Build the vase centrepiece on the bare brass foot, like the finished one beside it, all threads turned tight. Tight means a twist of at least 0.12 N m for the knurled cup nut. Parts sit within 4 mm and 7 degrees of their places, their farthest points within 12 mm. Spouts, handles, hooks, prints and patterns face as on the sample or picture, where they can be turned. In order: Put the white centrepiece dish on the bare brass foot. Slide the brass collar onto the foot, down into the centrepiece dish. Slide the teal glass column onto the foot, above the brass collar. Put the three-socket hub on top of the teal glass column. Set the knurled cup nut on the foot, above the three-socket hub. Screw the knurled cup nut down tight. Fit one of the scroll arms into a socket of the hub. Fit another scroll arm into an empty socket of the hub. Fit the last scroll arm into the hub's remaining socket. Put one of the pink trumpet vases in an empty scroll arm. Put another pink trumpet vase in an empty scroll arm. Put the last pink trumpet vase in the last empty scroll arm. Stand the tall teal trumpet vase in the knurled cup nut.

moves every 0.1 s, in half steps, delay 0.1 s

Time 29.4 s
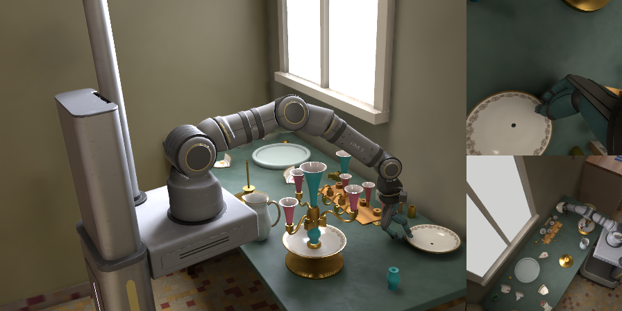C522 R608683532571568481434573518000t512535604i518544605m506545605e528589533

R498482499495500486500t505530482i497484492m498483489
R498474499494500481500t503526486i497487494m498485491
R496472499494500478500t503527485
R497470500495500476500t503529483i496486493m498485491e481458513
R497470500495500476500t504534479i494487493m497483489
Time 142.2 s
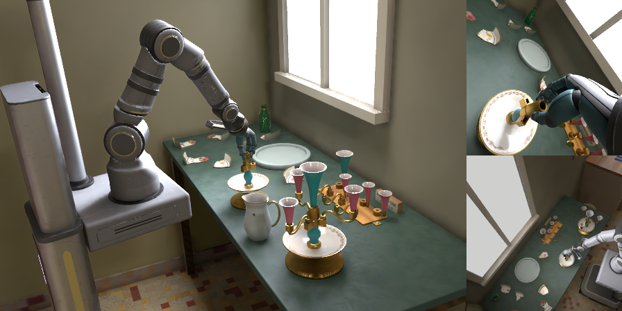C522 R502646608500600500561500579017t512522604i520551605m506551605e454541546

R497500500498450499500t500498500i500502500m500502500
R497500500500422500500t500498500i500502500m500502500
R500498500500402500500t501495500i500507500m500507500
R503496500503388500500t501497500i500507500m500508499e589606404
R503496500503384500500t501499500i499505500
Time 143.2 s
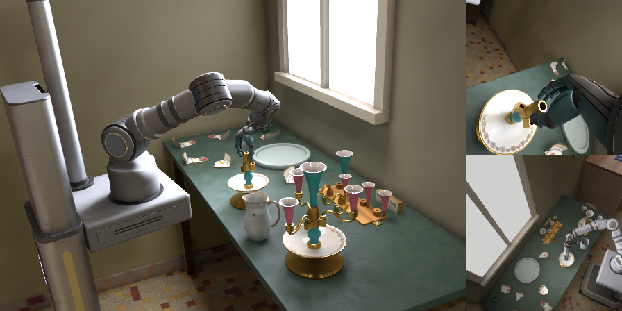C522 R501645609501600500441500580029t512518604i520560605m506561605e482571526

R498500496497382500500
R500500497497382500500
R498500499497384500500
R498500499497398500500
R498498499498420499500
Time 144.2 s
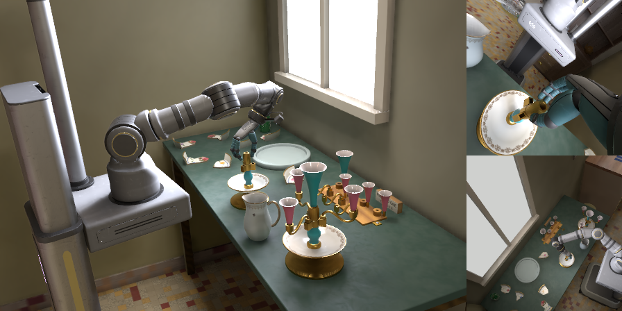C522 R501646608500600500405500468029t512518604i520560605m506560605e487583553

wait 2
R501500498502504501500t500505500i500495500m500495500
R503500500502508501500
R503500500502512501500i500494500
R501500498500512500500t500499500i500494500m500495500
R501500498500512500500i500494500m500495500e504506488
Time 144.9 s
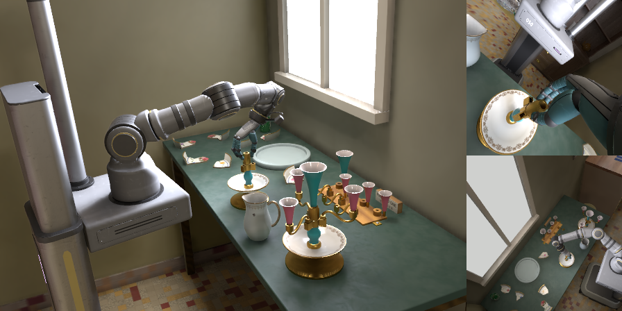C522 R501646608500600500404500473021t512521604i520554606m506556605e487583553

R501498498500514500500i500496500m500495500
R500500500502532501500i500500499m500495500
R500500500500554500500t501505499i499496499m500499499
R502500501500586500500t501510498i499494498m499497498
R503500500500610500500t501515497i498492498m499495497
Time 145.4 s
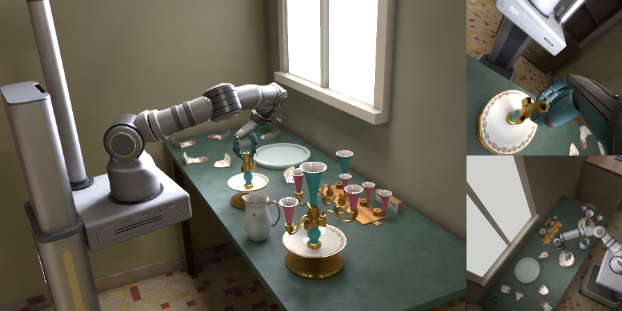C522 R501646608500600500400500496019t512520604i520551606m506552605e488583548

R503498500502626501500
R502498501502632501500t501513497i498491497m500493497
R502498501502634501500e461438407
R502498501502634501500
R503498500502632501500
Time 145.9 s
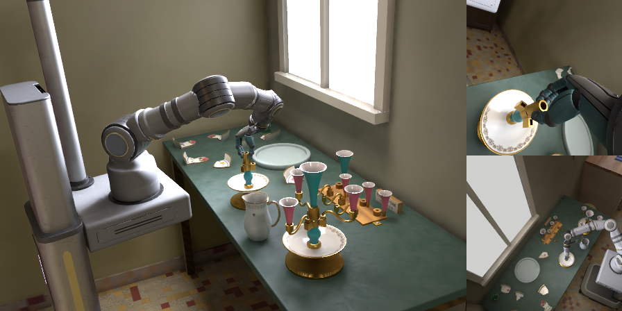C522 R501646609500600500430500572016t512522604i520551606m505552605e484573528

R503498500502632501500
R503500500500632500500
R501502498500628500500
R501500498500612500500
R502498497501590498500
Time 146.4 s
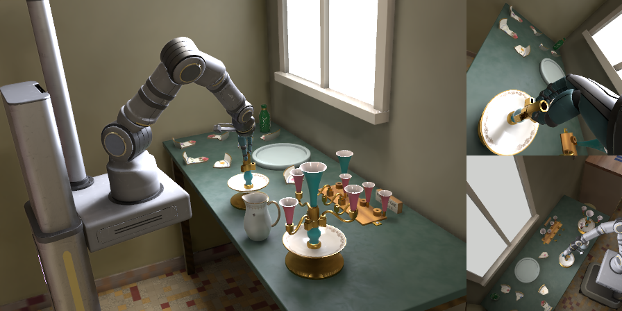C522 R501646609499600499530501595016t511523604i520550605m506552605e468550530

R504496498501556498500
hold
hold
hold
hold
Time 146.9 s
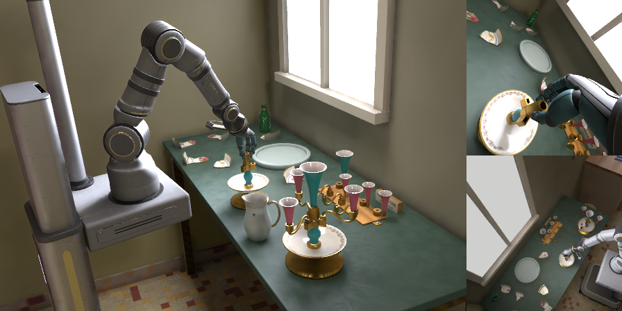C522 R501646609500600500560500580016t512522604i520550606m506552605e455541544

R501498498500494500500t501506499i499496499m500497499
R501500498500488500500t499500500i500499500m500499500
R498500499500466500500t500499500i500501500m500501500
R498502499500442500500t500498500i500501500m500502500
R499500502500410500500t500498500i500502500m500502500
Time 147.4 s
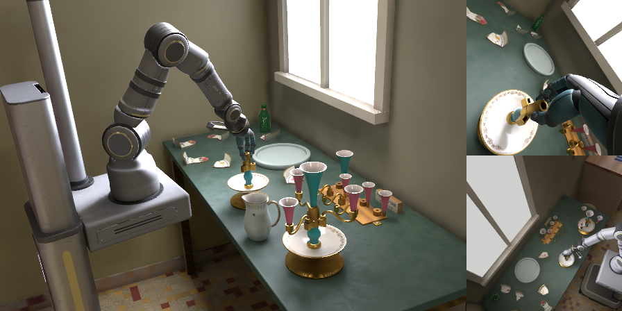C522 R501646608500600500550500586019t512521605i520552606m506553605e458542541

R502496501500386500500t500497500i500502500m500502500e597608390
R503494500501372498500t500497500i500508499m500506500
R504496498503366500500i500507500
R501498498502366501500t501500500i500505500
R500500497500364500500m500501500
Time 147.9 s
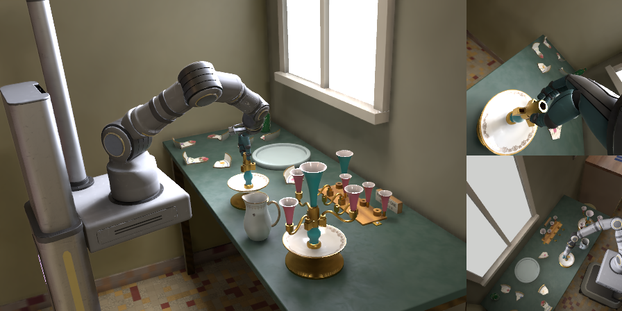C522 R501646609501600500466500594029t512518605i520559606m506559605e477564523

R500500497500364500500
R497500498500364500500
R498500499497364500500
R497500498497368500500
R498498499497384500500
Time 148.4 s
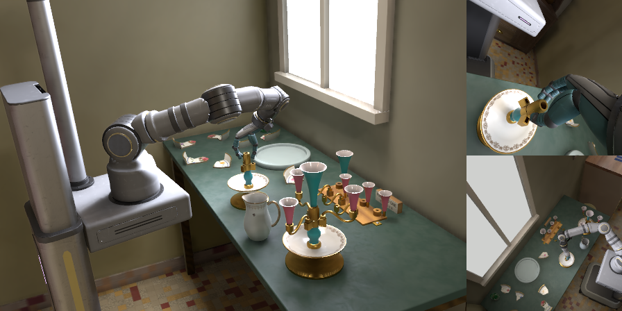C522 R501646608500600501402500521029t513519605i520560606m506560605e487581538

R498498499497408500500
R498498499498444499500
hold
hold
R500498500500498500500
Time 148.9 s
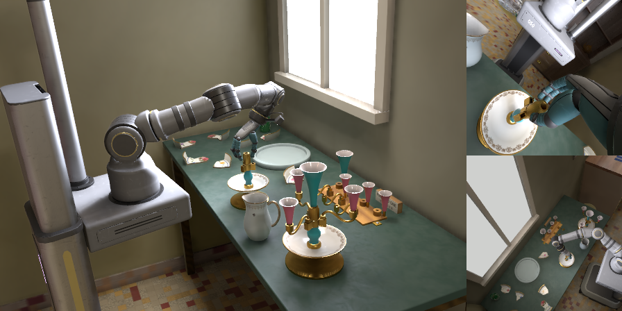C522 R501646608500600500405500469029t513519605i520560606m506560605e487584552

hold
hold
R500498500498504499500t500503500i500495500m500497500
R500498500498508499500t500505500i500493500m500495500
R500500500498512499500t500505500i500493500m500495500
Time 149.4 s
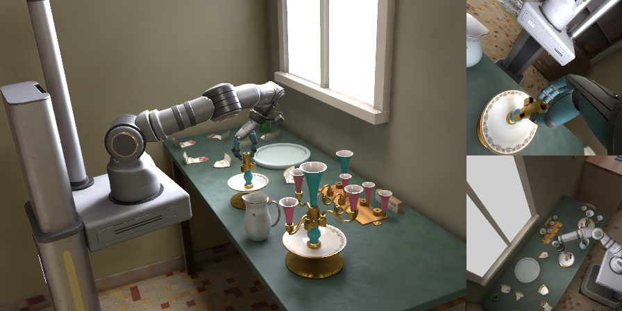C522 R501646608500600500405500470026t513520605i520558606m506559605e487584553

R500500500500512500500t500502500i500493499m500495500
R500500500500512500500t500499500i500493500m500495500
R500498500500514500500i500498500m500495500
R500500500500532500500e504502474
R502500501501554498500t500507498i499496498m499498498
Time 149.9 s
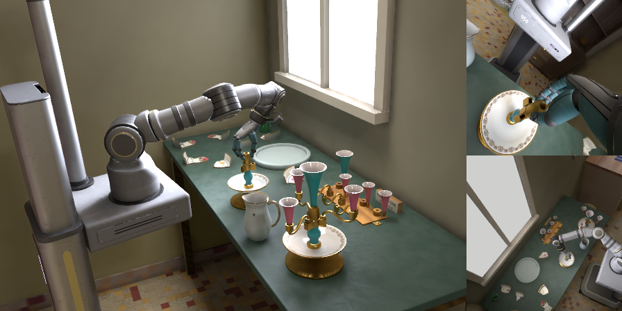C522 R501646608500600499402500479019t513520605i521552606m506552606e487584551

R503500500501586498500t501512497i498493497m499496497
R503500500503610500500t501516496i498491497m499494497
R502498501502626501500
R502498501502632501500t501513497
R502498501502634501500e461438407
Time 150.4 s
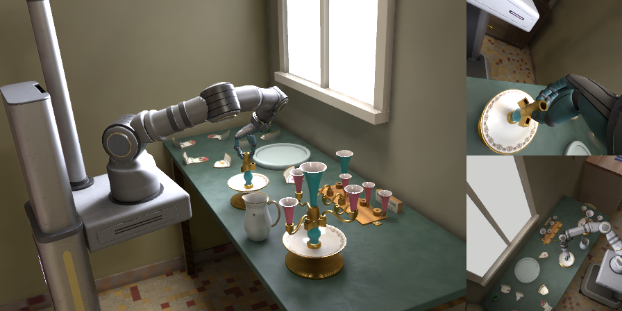C522 R501646608501600499413501549016t513523604i520551606m505552605e487579536

R502498501503634500500
R503498500503632500500
R503500500503632500500
R502500501500632500500
R501502498500628500500
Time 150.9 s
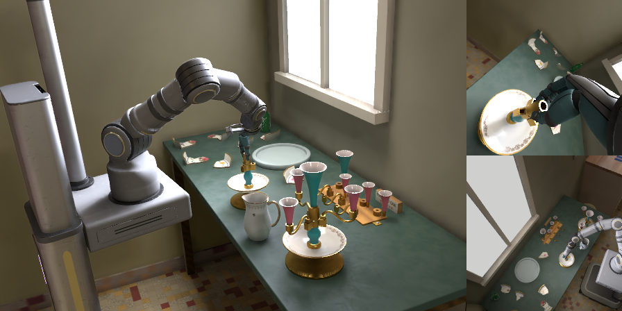C522 R501646609500600499494501600016t512523604i520550606m505552605e476562523

R501500498501612498500
R504498498502590497500
R504496498502556497500
hold
hold
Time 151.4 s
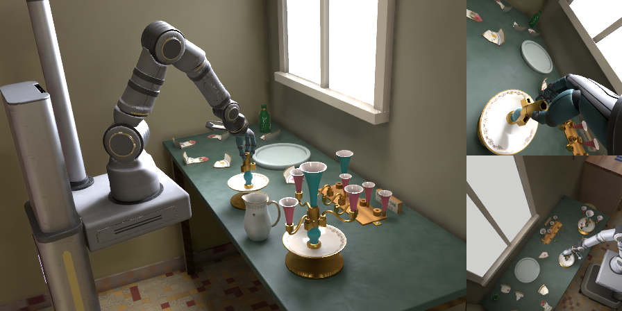C522 R501646609501600500559500581016t512523604i520550606m505552605e455541544

Rt502509498i499494498m500495498
Rt501510497i499493497
Rt501508498i499494498m500496498
R500498500500496500500t500503499i499498499m500499499
R500498500500488500500t500499500i499501500m500501500
R500500500499468502500t500499500i500501500m500501500
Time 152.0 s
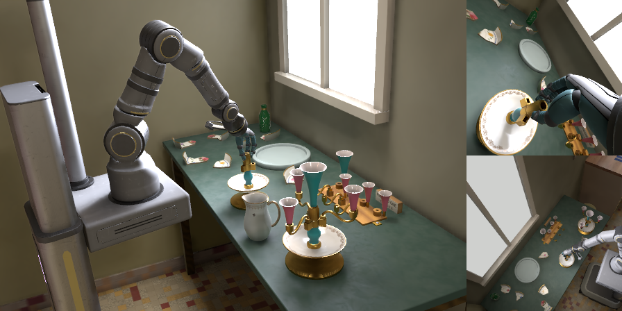C522 R501646609501600500560500580017t512522604i521551606m505552605e454541546

R500502500500442503500t500498500i500502500m500502500
R500500500500412503500t500498500i500502500m500503500
R502496501502386501500t500495500i500507500m500506500e607618377
R504492501503372500500t500496500i500507500
R506496499504366501500t500499500
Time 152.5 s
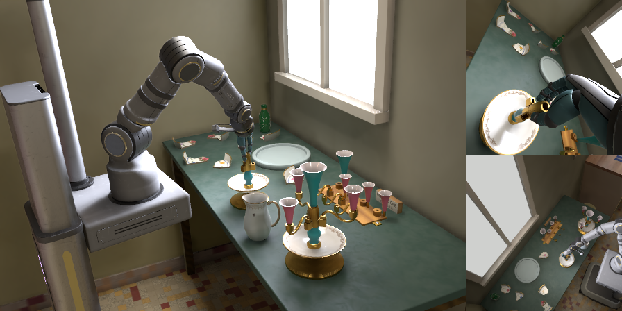C522 R501646609500600498516502599024t512519604i520555606m505557605e469553528

R502500497502364501500
R500502497500364503500
R497502498499364502500
R496500499499364502500
R496500499499364502500
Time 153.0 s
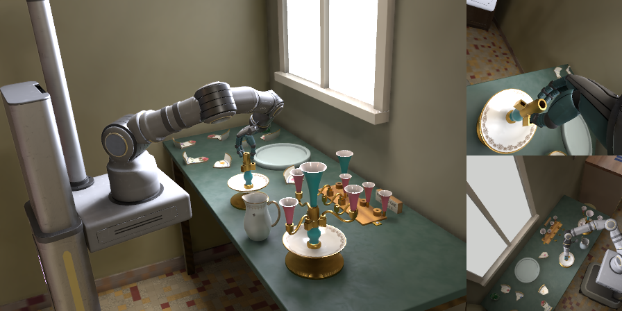C522 R502646609500600500432500573029t512518604i521560606m505560605e485578528

R496500499499366502500
R497500500498384499500
R497498500498408499500
R498498499498444499500
R498498499
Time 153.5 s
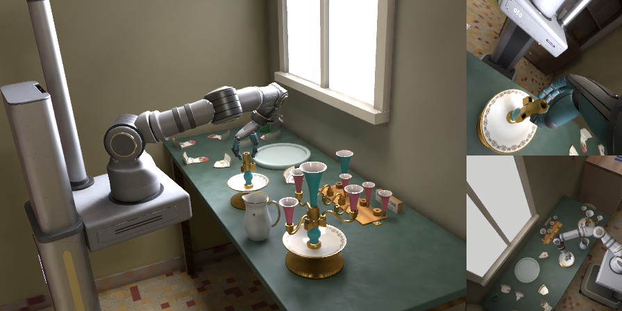C522 R501646608500600501402500481029t512518604i521560606m505560605e488585550

R500498500498492499500
hold
hold
R498500499500504500500t500503500i499496500m500497500
R498500499500508500500t500505500i499493500m500495500
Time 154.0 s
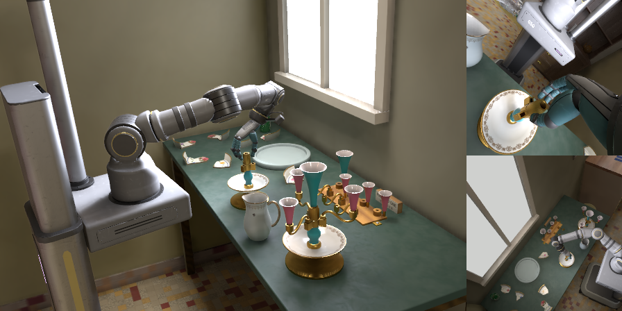C522 R501646608500600500405500469029t512518604i521560606m505560605e487585553

R498500499500510500500m500495500
R498498499500512500500t500505500i500493500m500495500
R498498499500512500500t500499500i500493500m500495500
R500498497500516500500i500495500m500495500
R500500497500532500500i500499499m500495500
